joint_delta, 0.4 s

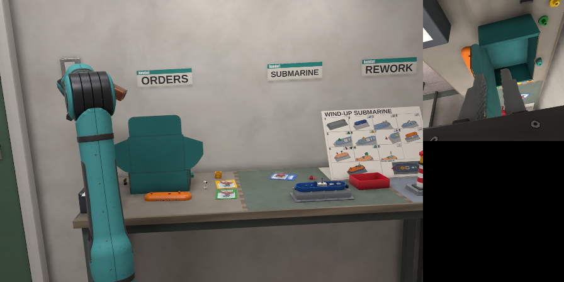R joints -7 2 92 -28 97 112, 644 -30 1039, -14 -48 -87, 96 -27 -1, 21. Base. Camera -933 0 1310, 94 -27 -20, -29 -96 -5

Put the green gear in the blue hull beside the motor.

R491618455398486536500 B500500500
